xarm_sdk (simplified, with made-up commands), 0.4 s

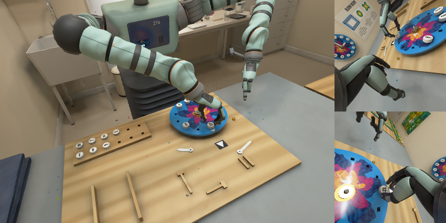R 543 37 71, 0 0 -100, 65 76 0, 25, tips 12 20 104, 18 57 105, 3 57 105. L 480 237 79, 0 0 -100, -77 64 0, 48, tips 13 2 103, 12 -80 105, 5 -37 62. Base. Camera 915 -239 480, -74 25 -62, 40 91 -10
right.set_servo_cartesian([543.3, 37.0, 70.9, -179.9, 0.0, 139.7])
right.set_gripper_position(259)
right.move_thumb(12.2, 20.2, 104.1)
right.move_index(17.6, 57.2, 104.7)
right.move_middle(2.8, 57.4, 105.1)
left.set_servo_cartesian([480.5, 237.2, 78.6, -180.0, 0.1, -129.7])
left.set_gripper_position(506)
left.move_thumb(12.8, 2.2, 103.4)
left.move_index(12.4, -80.3, 104.5)
left.move_middle(4.7, -36.5, 62.3)
base.move(0.0, 0.0, 0.0)

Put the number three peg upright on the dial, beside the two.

right.set_servo_cartesian([504.6, -40.3, 90.8, -179.9, 0.1, 141.9])
right.set_gripper_position(331)
right.move_thumb(12.3, 17.4, 104.1)
right.move_index(17.6, 61.0, 104.7)
right.move_middle(3.8, 62.1, 105.1)
left.set_servo_cartesian([480.1, 236.8, 78.9, -180.0, 0.2, -129.7])
left.set_gripper_position(504)
left.move_thumb(13.0, 2.2, 103.8)
left.move_index(12.9, -80.4, 104.6)
left.move_middle(4.7, -36.5, 62.2)
base.move(-0.1, 0.0, 0.0)
